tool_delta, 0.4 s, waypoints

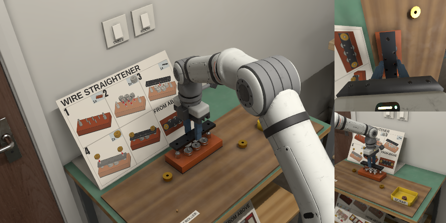R 10 727 911, 0 100 1, 65 1 -76, 36. Camera 825, -6 57 82, 100 10 0

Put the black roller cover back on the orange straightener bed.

R499500508500500500492
